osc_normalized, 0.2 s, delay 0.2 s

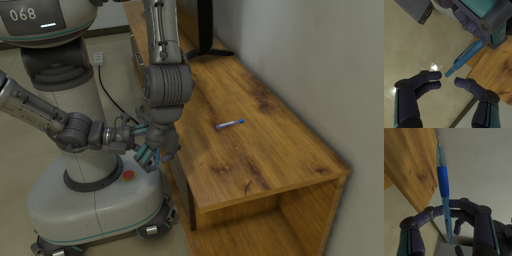R 304 198 109, 24 95 -21, 11 18 98, 3, tips 0 -9 83, 8 5 85, -8 6 85. L 371 176 109, -10 -19 -98, -40 91 -13, 15, tips 0 14 84, 8 -13 84, -8 -13 85. Camera 809 145 493, -80 18 -58, 26 96 -6

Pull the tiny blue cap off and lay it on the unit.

[0.000, 0.000, 0.000, 0.000, 0.000, 0.000, 1.00, 0.000, 0.000, 0.000, 0.000, 0.000, 0.000, 0.000, 0.000, 0.000, 0.000, -0.001, -0.007, 0.000, 0.000, 0.000, 0.64, 0.000, -0.010, 0.003, 0.000, 0.000, 0.000, 0.000, 0.009, 0.001]
